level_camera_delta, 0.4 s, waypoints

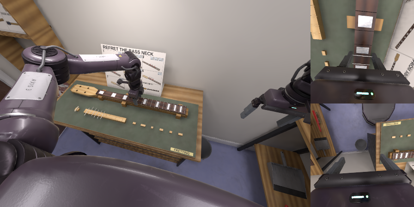R 379 376 200, 0 100 0, -96 0 27, 110. L -114 611 466, 0 100 0, 26 0 97, 59. Base. Head 16 54. Camera 679, 0 82 58, 100 0 0

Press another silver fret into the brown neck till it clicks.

R500500500 L500501499500500500515 B500500500
